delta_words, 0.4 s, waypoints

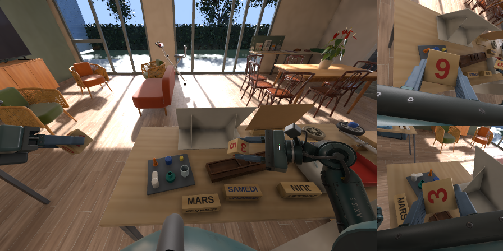R 169 313 286, -83 36 41, 26 -40 88, 47. L -312 244 244, 49 62 62, 86 -44 -24, 47. Base. Camera 584, 0 61 79, 100 0 0

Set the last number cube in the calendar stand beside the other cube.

R right 63 down 30 away 60 tipnear 13 ccw 13 tipright 15 close 10 L right 0 close 10 B500500500
